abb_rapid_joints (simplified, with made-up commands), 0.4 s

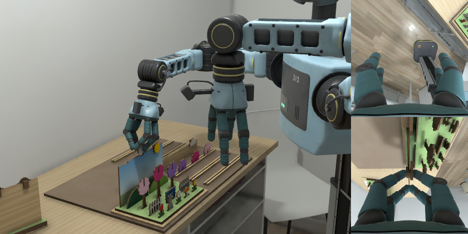R joints 88 50 -88 104 -92 69 92, 522 -133 179, 23 30 -93, -79 62 0, 6, tips 19 -11 130, 19 11 130, -19 5 130, -19 -5 130. L joints 0 124 20 119 -51 89 -56, 363 305 335, 0 0 -100, 0 -100 0, 112, tips 19 66 131, 19 -66 131, -19 -66 131, -19 66 131. Torso joints 746. Base. Camera 569 1188 676, -11 -95 -30, -99 12 -1
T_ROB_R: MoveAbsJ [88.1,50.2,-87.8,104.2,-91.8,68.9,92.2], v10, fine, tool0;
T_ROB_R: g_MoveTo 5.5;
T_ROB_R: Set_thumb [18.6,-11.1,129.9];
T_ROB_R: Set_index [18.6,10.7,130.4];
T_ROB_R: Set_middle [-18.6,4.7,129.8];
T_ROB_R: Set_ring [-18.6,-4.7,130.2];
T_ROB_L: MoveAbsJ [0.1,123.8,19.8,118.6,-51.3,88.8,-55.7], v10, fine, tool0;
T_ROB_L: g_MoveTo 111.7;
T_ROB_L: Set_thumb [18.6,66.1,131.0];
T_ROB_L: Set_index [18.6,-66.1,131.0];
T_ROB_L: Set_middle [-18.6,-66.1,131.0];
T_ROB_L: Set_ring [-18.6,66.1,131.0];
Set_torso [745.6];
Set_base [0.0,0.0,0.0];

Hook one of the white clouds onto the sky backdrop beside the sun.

T_ROB_R: MoveAbsJ [88.1,50.3,-87.8,104.1,-91.7,68.8,91.9], v10, fine, tool0;
T_ROB_R: g_MoveTo 0.0;
T_ROB_R: Set_thumb [18.6,14.0,115.8];
T_ROB_R: Set_index [18.6,-27.2,103.0];
T_ROB_R: Set_middle [-18.6,-29.9,101.5];
T_ROB_R: Set_ring [-18.6,30.9,101.2];
Set_base [0.0,0.1,0.0];
